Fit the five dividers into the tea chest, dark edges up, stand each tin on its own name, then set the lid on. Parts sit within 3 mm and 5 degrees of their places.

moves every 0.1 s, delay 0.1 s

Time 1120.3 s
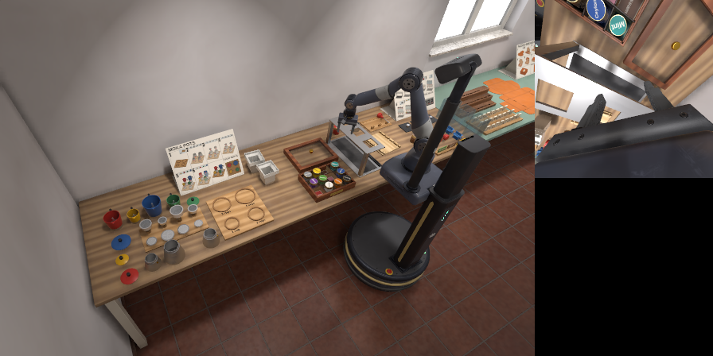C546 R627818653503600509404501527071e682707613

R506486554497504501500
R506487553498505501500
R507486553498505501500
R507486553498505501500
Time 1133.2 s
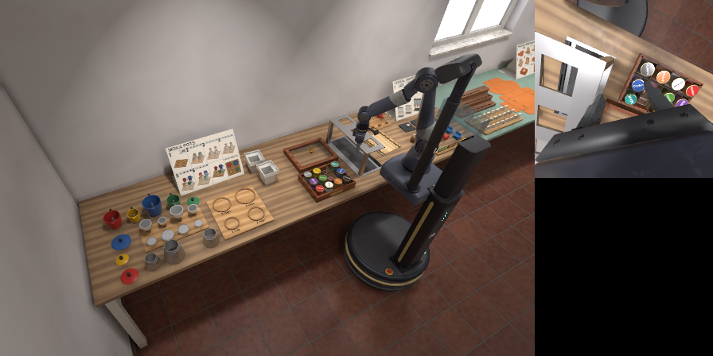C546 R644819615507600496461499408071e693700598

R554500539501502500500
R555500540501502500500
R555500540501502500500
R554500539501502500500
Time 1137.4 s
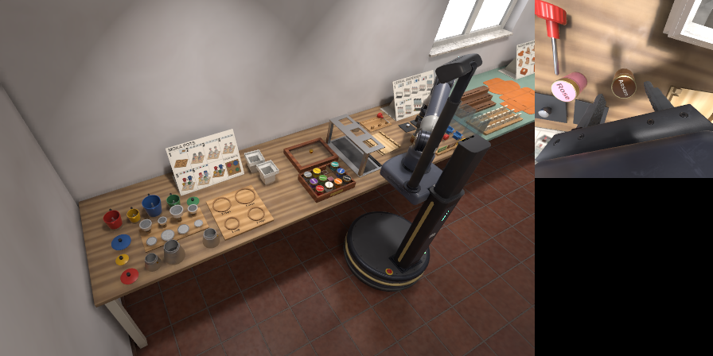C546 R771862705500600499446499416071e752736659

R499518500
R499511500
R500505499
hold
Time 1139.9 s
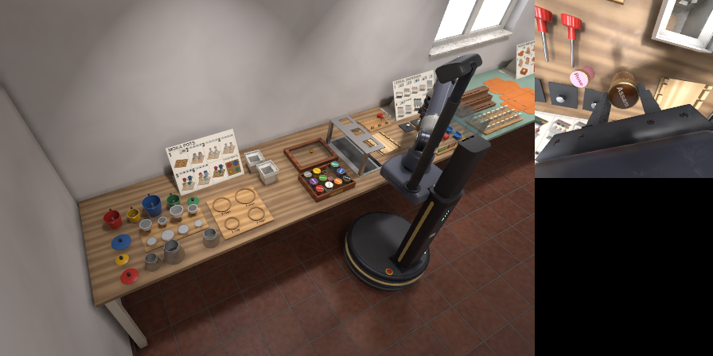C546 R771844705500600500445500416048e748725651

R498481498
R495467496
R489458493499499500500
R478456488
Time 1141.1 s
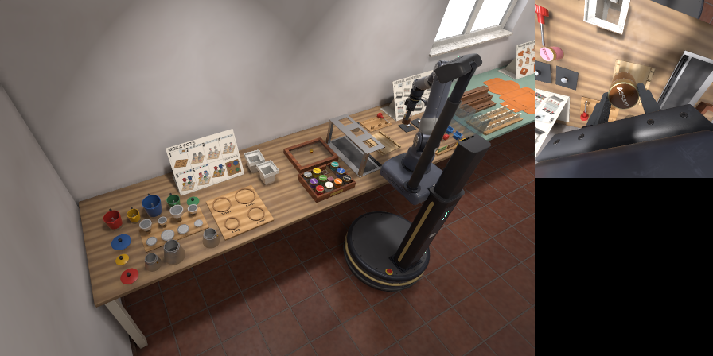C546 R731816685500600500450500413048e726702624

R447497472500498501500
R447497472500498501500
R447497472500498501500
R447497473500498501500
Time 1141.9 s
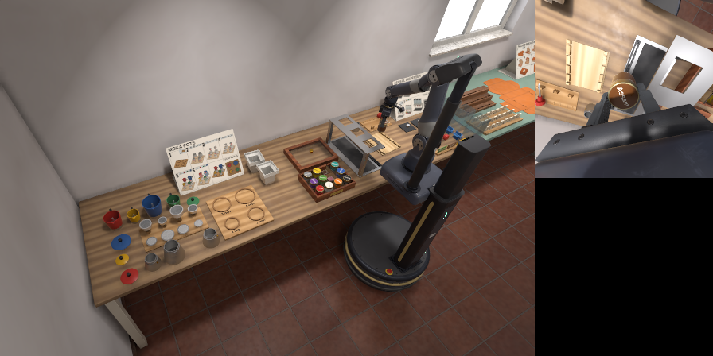C546 R685813662501600500457500410048e713697607

R447497473500497501500
R447497473499498501500
R448497474499498501500
R447497473499498501500
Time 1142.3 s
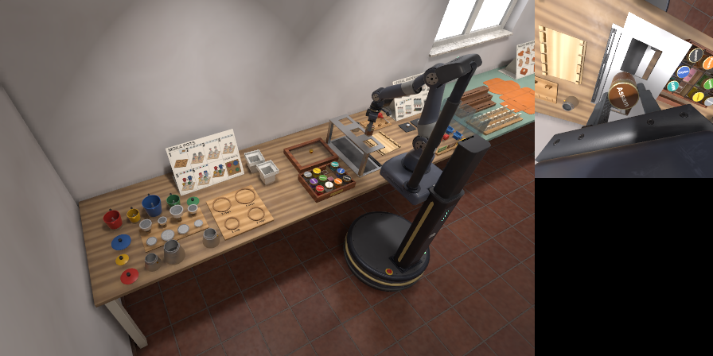C546 R659811649501600500460500408048e705697604

R446497472499498501500
R448496473500498501500
R448496473500497501500
R448497474
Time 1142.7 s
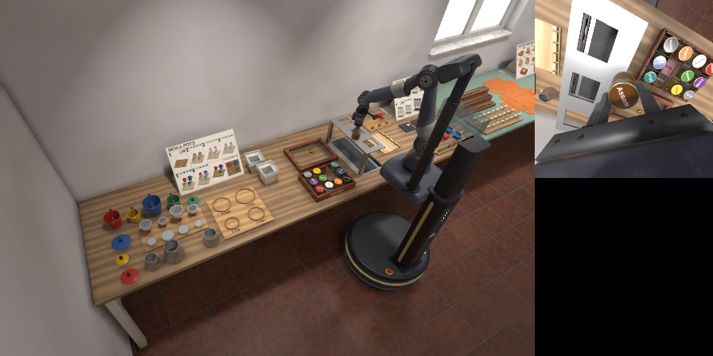C546 R638810638501600500463501407048e697699604

R447499474499498501500
R447505473499498501500
R450514474499498501500
R457528478500498501500
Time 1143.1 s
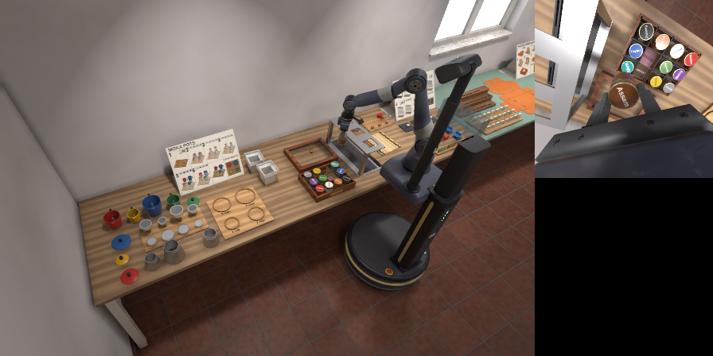C546 R613812625500600500466500406048e679706603

R465540482500498501500
R474549487500498501500
R483552492
R491550496499499501500
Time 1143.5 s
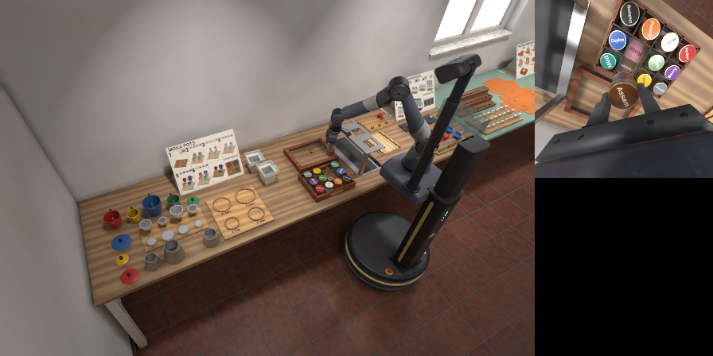C546 R601830619500600500468500405048e666714603

R496542498
R499532499
R500521500
R501513500
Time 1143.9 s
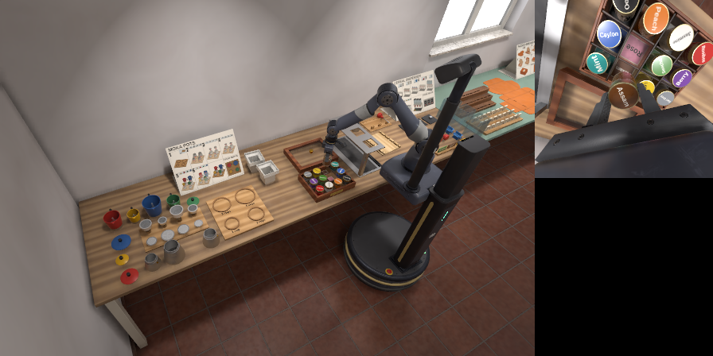C546 R599847619500600499469499405048e654726606

R502508500
R501504500
R501502500
hold
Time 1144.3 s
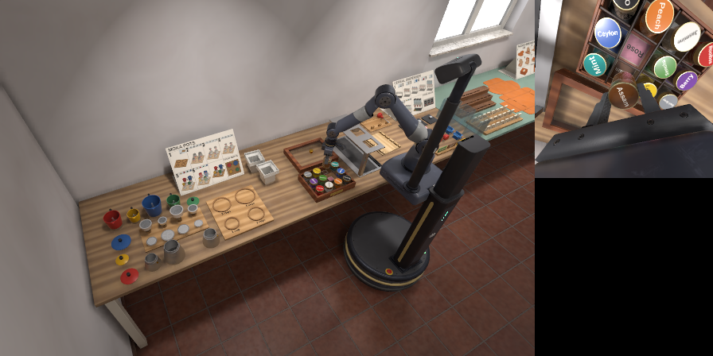C546 R599850619500600499469499405048e653727606

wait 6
R502499501
hold
hold
hold
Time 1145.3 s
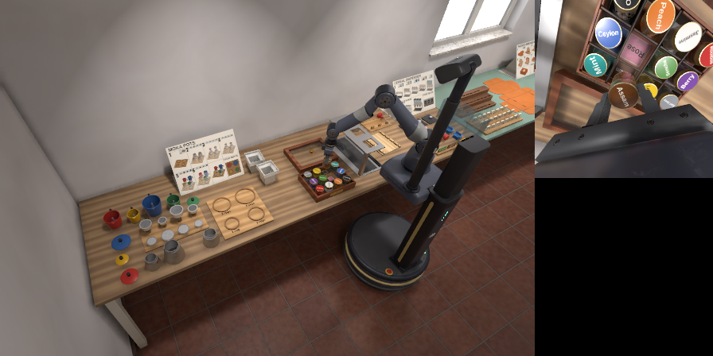C546 R599850619500600499469499405048e653727606

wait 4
R501507500
R501515499
R501523499501500499500
R501527500
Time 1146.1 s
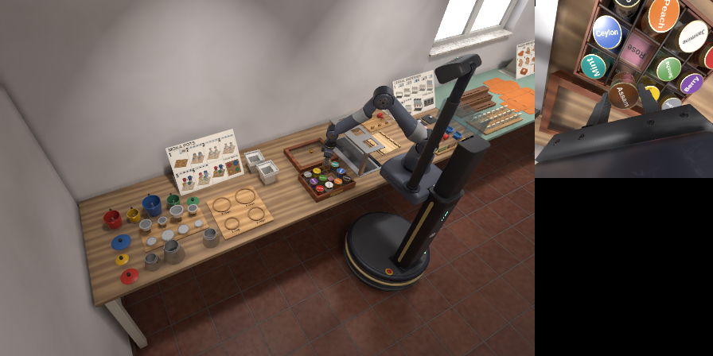C546 R599855619500600499469499405048e651729606

R501527500
R501523500
R501517500
R501510500
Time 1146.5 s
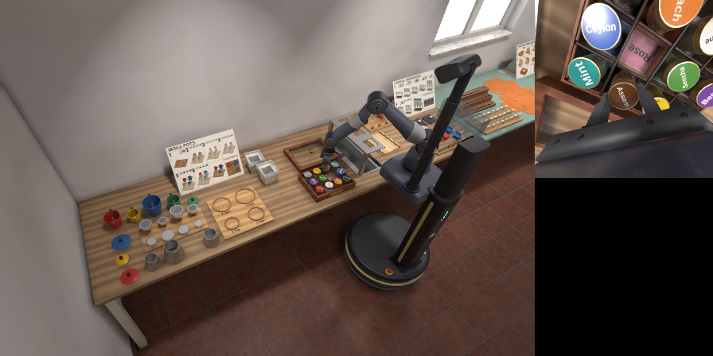C546 R599867619501600500469500405048e645738608

hold
hold
hold
R501500500500500500523
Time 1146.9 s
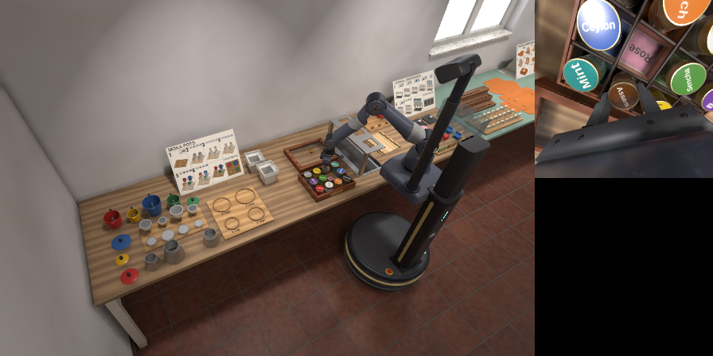C546 R600868619501600500469500405048e645739608

R501499500
hold
hold
hold
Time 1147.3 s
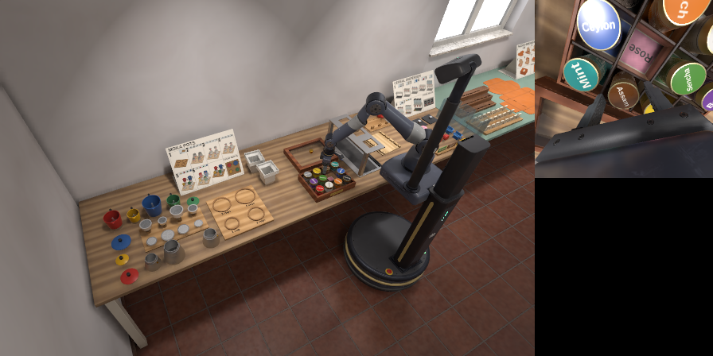C546 R600868619501600500469500405071e645739608

hold
R501497499
R501492499
R501482500
R502470500
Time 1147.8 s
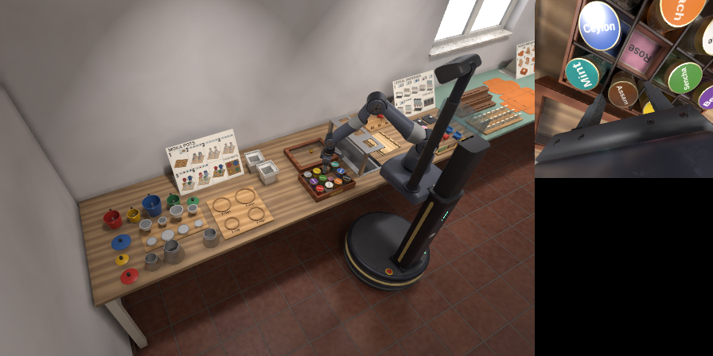C546 R600866619501600500469500405071e645738607

R503458501
R505446502
R509442505500499500500
R515441508
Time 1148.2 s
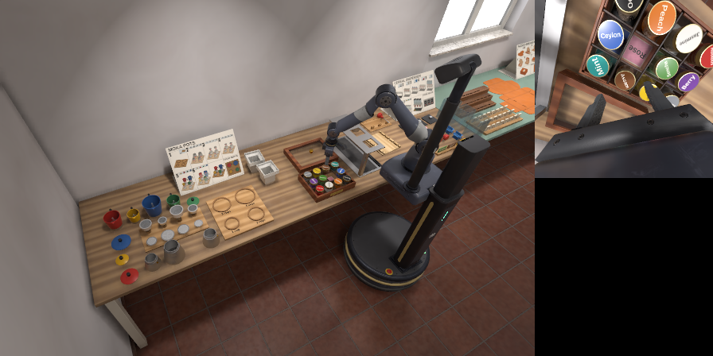C546 R601843620500600500469500405071e658722605

R523448513500499499500
R532454519500498499500
R541467523500498500500
R549480527500498500500
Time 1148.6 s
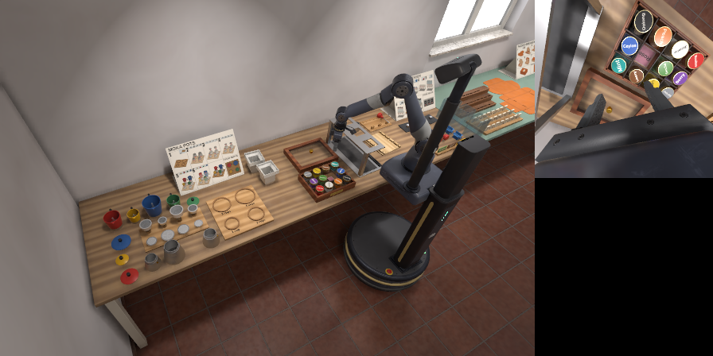C546 R615823627500600500472500404071e675709606

R553492530500498499500
R553499530500498499500
R554502530500498500500
R555503531500498500500
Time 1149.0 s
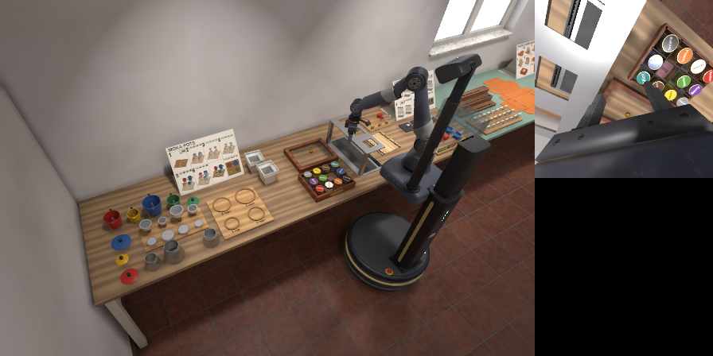C546 R635821638500600499474499403071e686704608

R555503531501498499500
R553503530501498499500
R554503531
R553503531500498499500
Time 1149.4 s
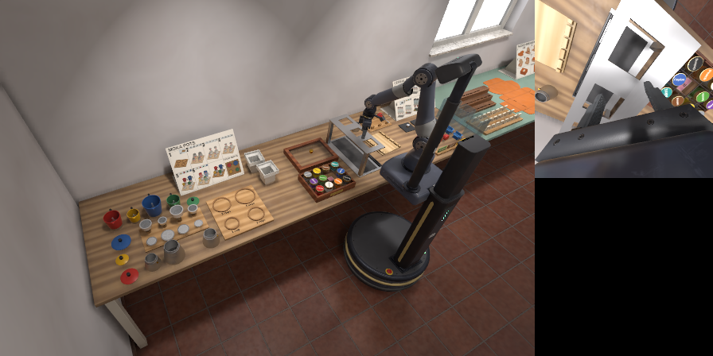C546 R661823653500600499477499403071e699700612

R555503531
R554502531501498500500
R553502531501498500500
R555503531501498499500
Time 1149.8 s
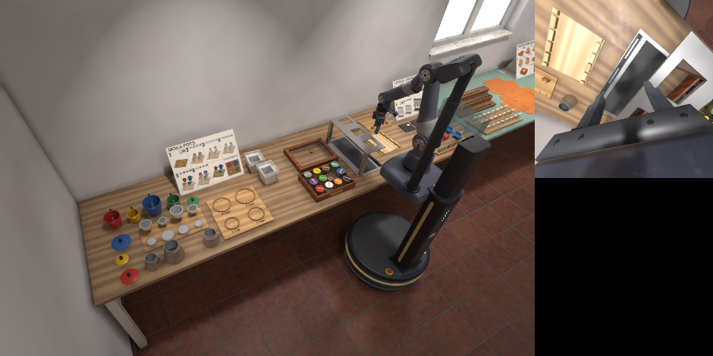C546 R685824666499600499480499402071e708700617

R554504531501498499500
R553503531501498499500
R554503531500498499500
R554503530500498499500
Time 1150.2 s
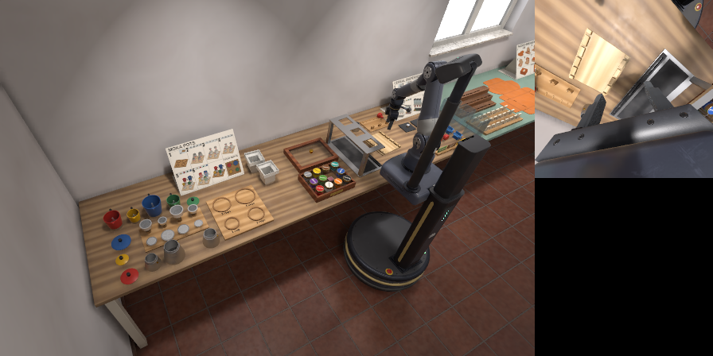C546 R705825677499600500483499401071e714701622

R555503531501498499500
R554503531501498499500
R555503532500498499500
R554503531500498499500
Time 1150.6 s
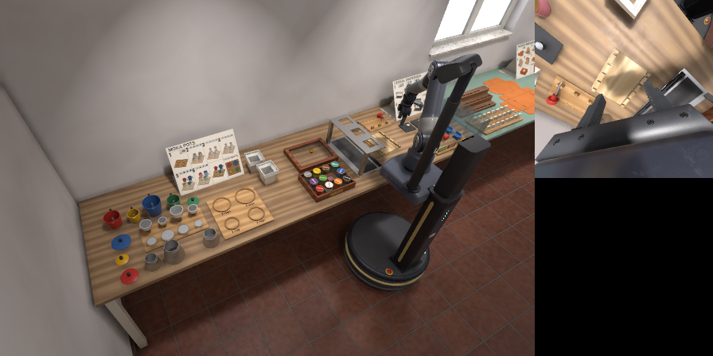C546 R732826692499600499487499401071e726707634

R554503531500498499500
R553503530501498499500
R554503531501498499500
R552503530500498499500
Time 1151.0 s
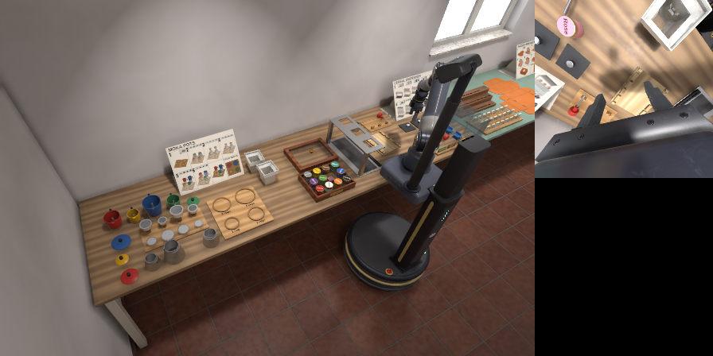C546 R753827703499600500489500401071e734712641

R553504530500498499500
R553506529501498499500
R550513528501498500500
R548522527
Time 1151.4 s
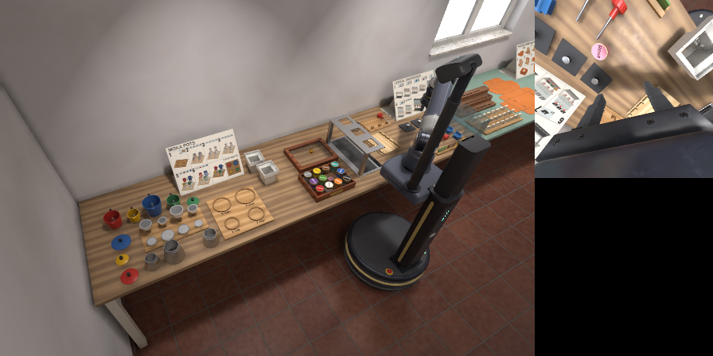C546 R779831718499600500493500400071e750727653

R539533522500499499500
R529544516
R519547511
R509542506
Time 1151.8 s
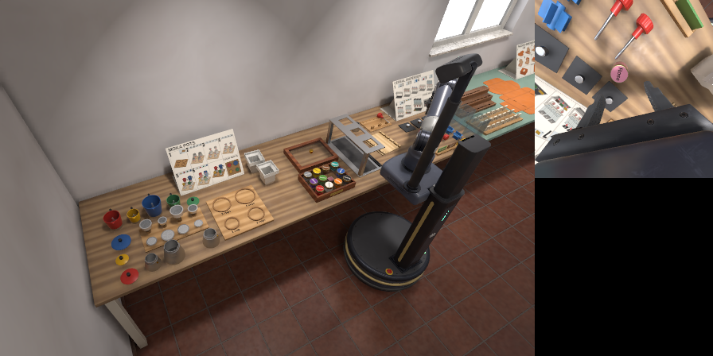C546 R793848726500600499494499400071e759746661

R503532502
R500521500
R499512499501499500500
R499504499
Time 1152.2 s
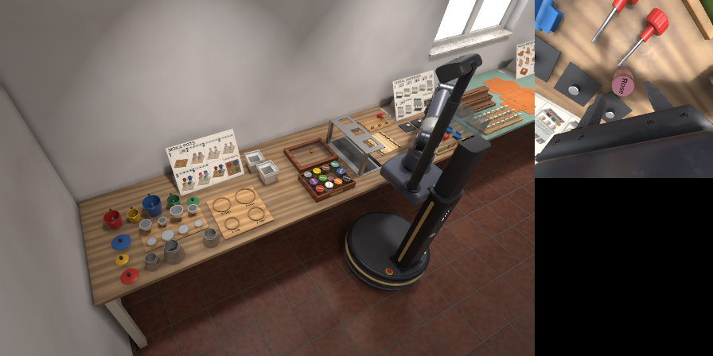C546 R794859726500600500495500400071e761753664

hold
hold
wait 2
R498499499
hold
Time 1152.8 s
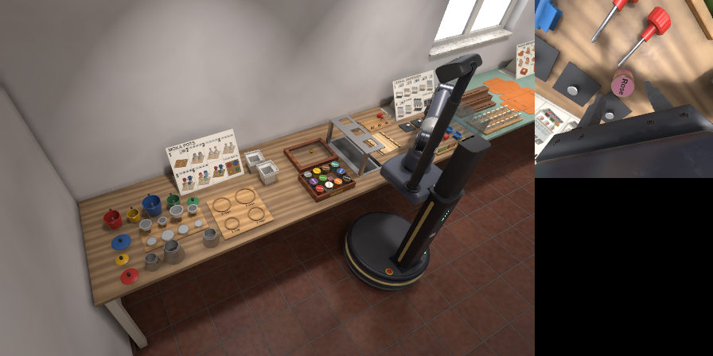C546 R793859726500600500495500400071e761753664

hold
hold
R499503499
R498510500
R497517501
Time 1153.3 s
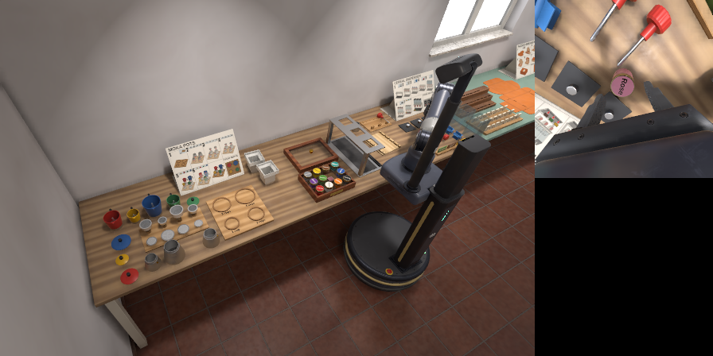C546 R793860726500600500495500400071e761753664

R498522501
R499521501
R499515500
R499508499
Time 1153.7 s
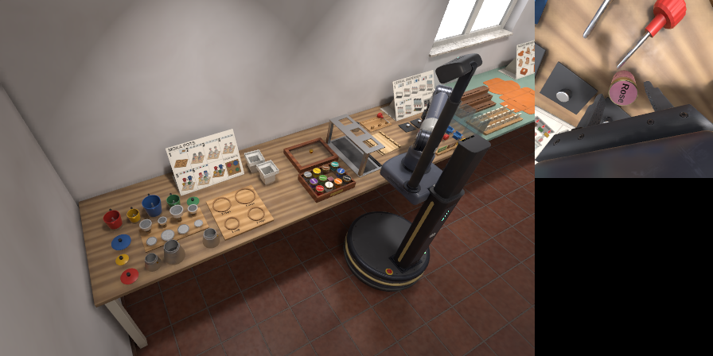C546 R792869727500600500495500400071e761760666

hold
hold
hold
R500499500500500500460
R500499500500500500460
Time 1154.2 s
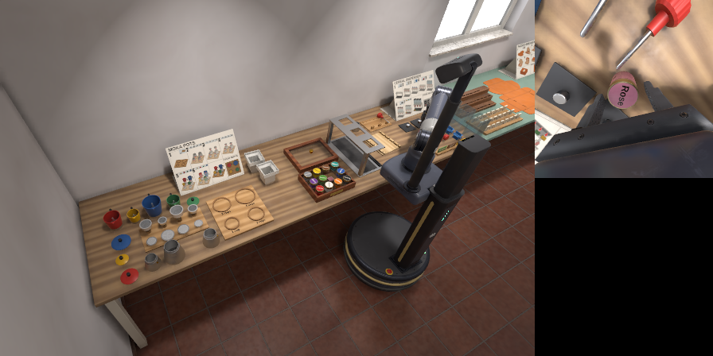C546 R792871727500600500495500400069e761761667

R500499499500500500460
R499499499500500500460
R499499499500500500460
R500499499500500500490
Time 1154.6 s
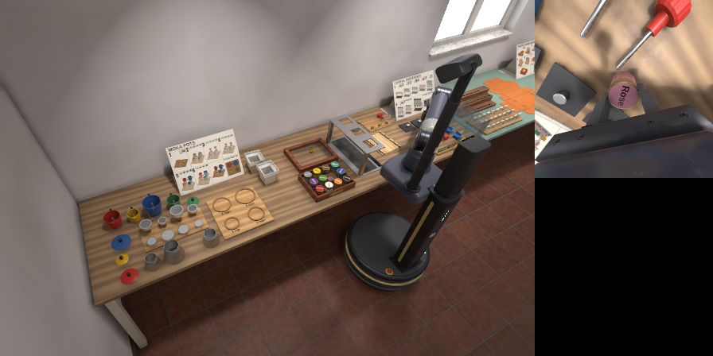C546 R792871727500600500495500400048e761761667

R500495499500500500490
R500487499500500500490
R499475500
R499463499
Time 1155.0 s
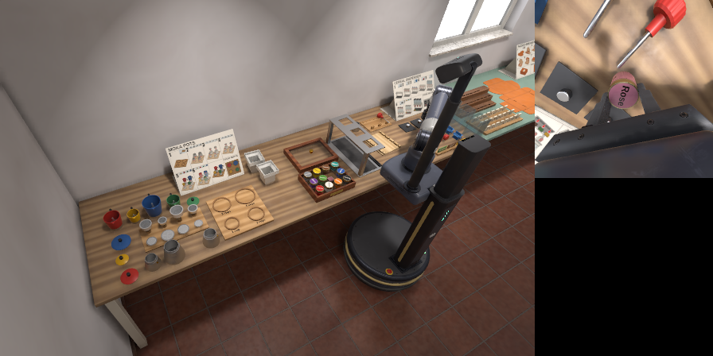C546 R792866727500600500495500400048e761758666

R499454499
R500452499
R500454499
R500461499
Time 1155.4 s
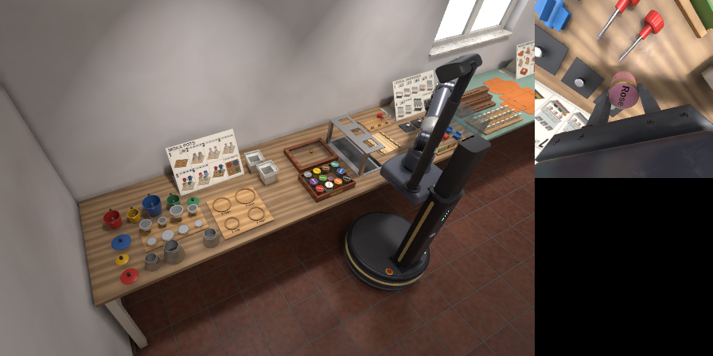C546 R792848727500600500495500400048e759748662

R500469499
R499480499
R499488499
hold
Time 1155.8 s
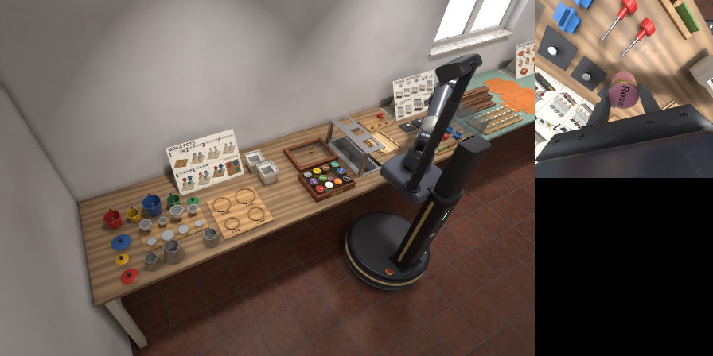C546 R792836727500600500495500400048e758741659

R500498499
hold
hold
R499490499
R497480497
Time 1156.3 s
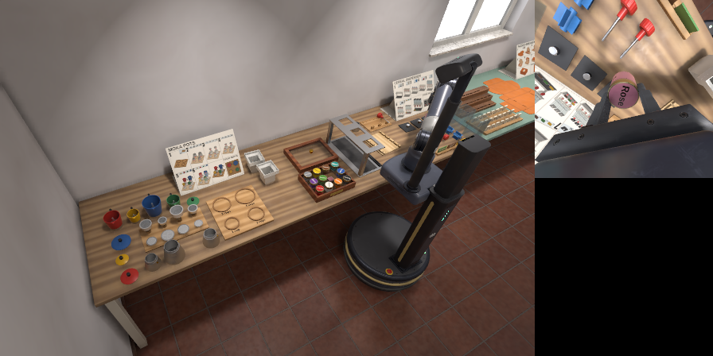C546 R792835727500600500495500400048e757741659

R489470492
R479464485500501500500
R465466476
R454475468500501500500
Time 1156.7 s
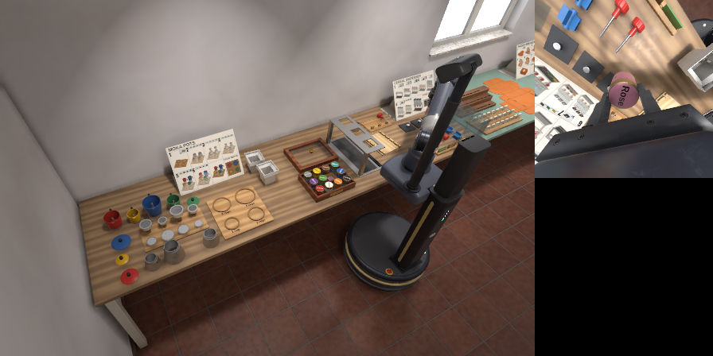C546 R783821721500600500494500400048e751726651

R447484464500502500500
R445491462500502500500
R445495462499502501500
R446496463499502501500
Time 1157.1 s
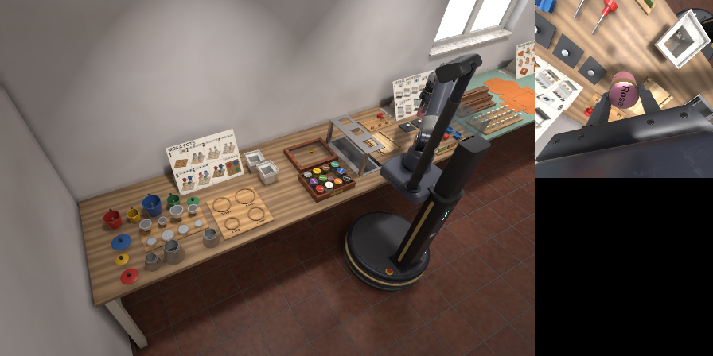C546 R763816707501600501492501400048e740714641

R445497463500502500500
R445497463500503500500
R446496463
R445496462500502501500
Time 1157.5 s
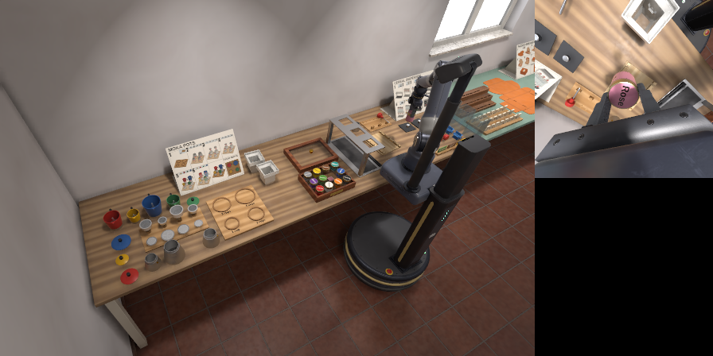C546 R738815691501600500488500401048e729704628

R445497463500502501500
R446497463499502501500
R446497464499502501500
R445497464500503501500
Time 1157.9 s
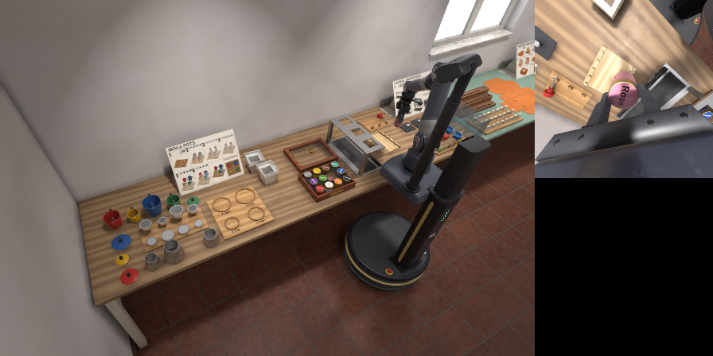C546 R711813673501600500484500401048e718697611

R444497463
R445497463499502501500
R445496463499502501500
R445496463499502502500
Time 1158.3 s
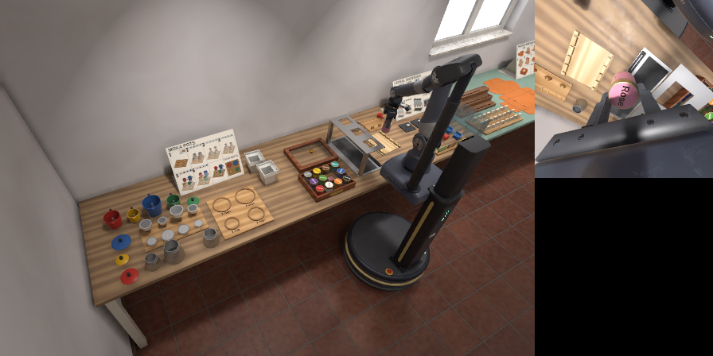C546 R690812659501600500481501402048e715696603

R445497464499502502500
R444497463499503501500
R445497464
R444497463499502501500
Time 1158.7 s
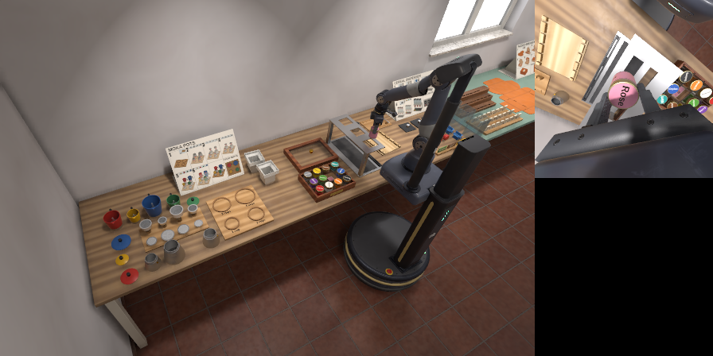C546 R666811643501600500477501403048e711696599

R443496463499503501500
R444496463
R444497463499502501500
R445498463499502501500
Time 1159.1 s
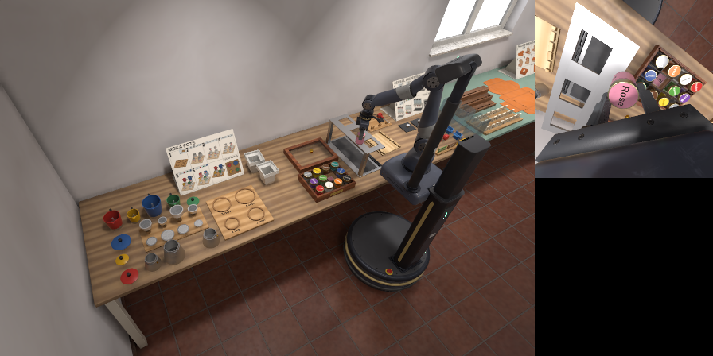C546 R642810627501600500474500403048e702697599

R445502464500502501500
R446509464500503501500
R453524469
R460539474499502501500
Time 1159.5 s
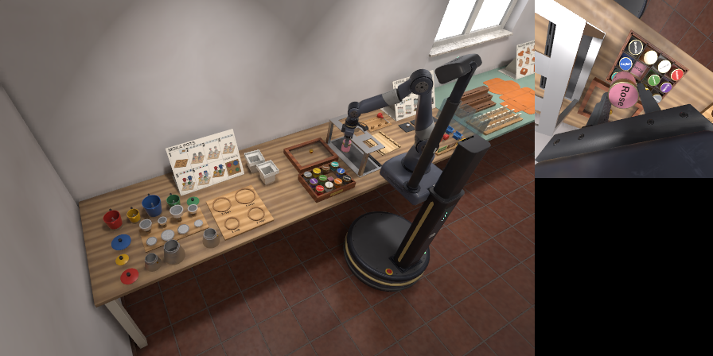C546 R619813611501600501471501404048e687702597

R472550482
R480556487
R489551493500501501500
R495544497
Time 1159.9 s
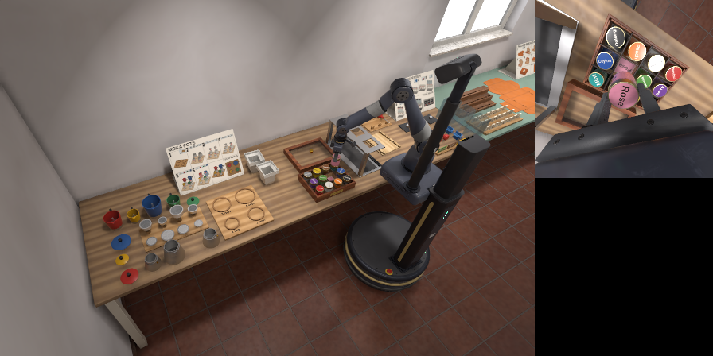C546 R607837604501600500469500405048e663715596

R498534499
R500523500
R501514500
R501508500
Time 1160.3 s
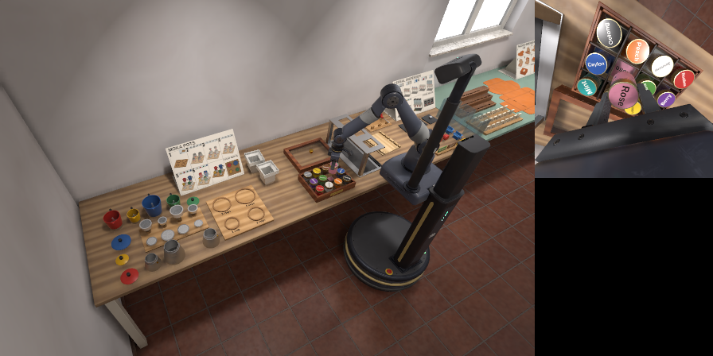C546 R606848604500600500468500405048e657721597

R500504500
R500502501
hold
hold
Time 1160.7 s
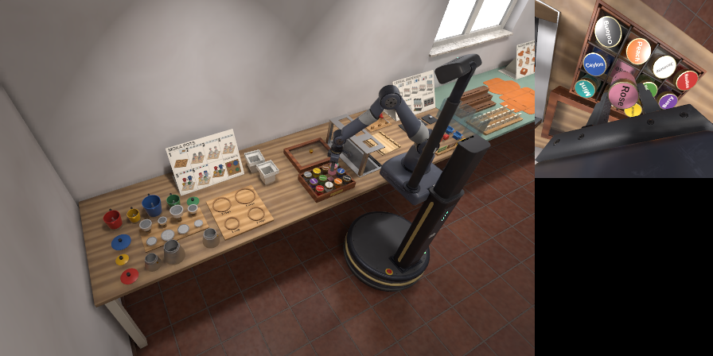C546 R606850604500600500468500405048e655723597

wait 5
R503499500
hold
hold
hold
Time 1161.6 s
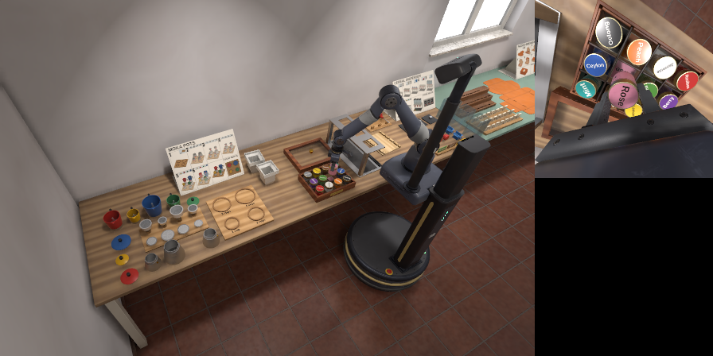C546 R607850604500600500468500405048e656722597

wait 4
R501507501
R501516501
R501523500
R502526500500500499500
R502527500
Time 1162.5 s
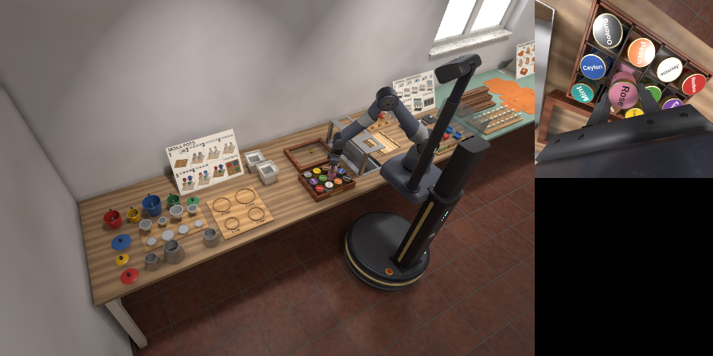C546 R607856604500600500468500405048e652726598

R501524500
R501518500
R501511500
R501504500
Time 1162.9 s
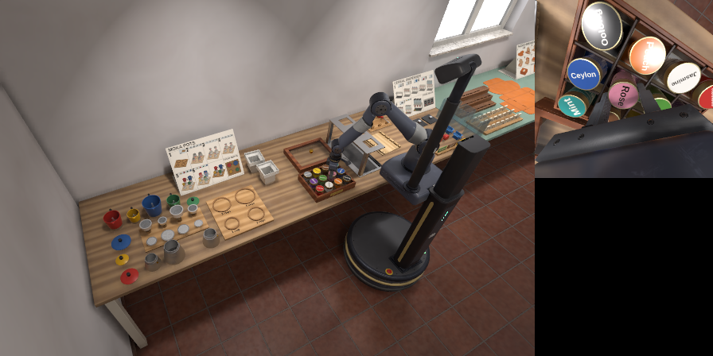C546 R607867604501600500468501405048e646734599

hold
hold
R501500500500500500520
hold
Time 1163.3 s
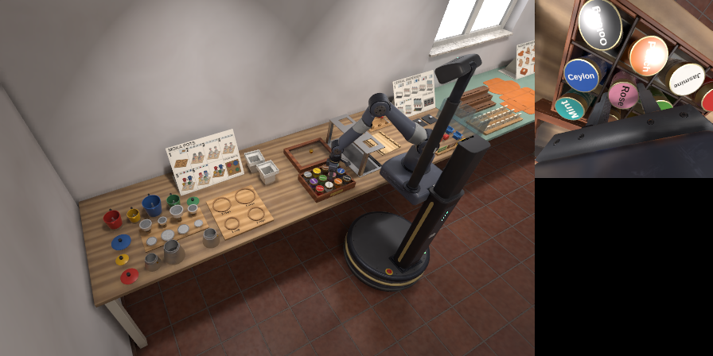C546 R607868604501600500468501405049e646735599

R501499500
hold
hold
hold
R501497500
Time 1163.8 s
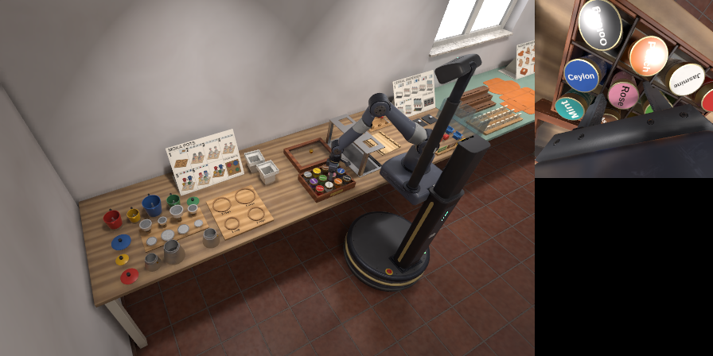C546 R607868604501600500468501405068e646735599

R501493500
R501485501
R500474501
R497466507500504501500
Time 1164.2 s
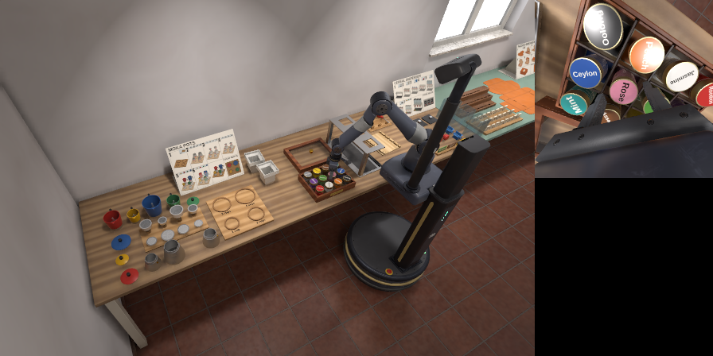C546 R607862604501600500468501405068e649730599

R493464518500509500500
R489469529500513500500
R485479536500516500500
R483487540500517500500
